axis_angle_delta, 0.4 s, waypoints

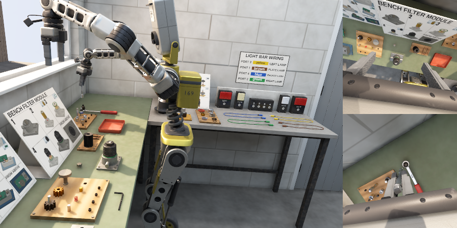R 599 -370 204, 24 -7 -97, -27 -96 0, 10. L 486 296 449, 0 0 -100, 0 -100 0, 110. Base. Camera 68 1300 605, -5 -95 -32, -100 2 9

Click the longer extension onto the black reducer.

right position: 0.2 -2.1 -3.2; rotation: -0.70 -0.52 -0.49 0.1; gripper: 0.0
left position: 0.0 0.0 0.0
base: 0.0 0.0 0.0
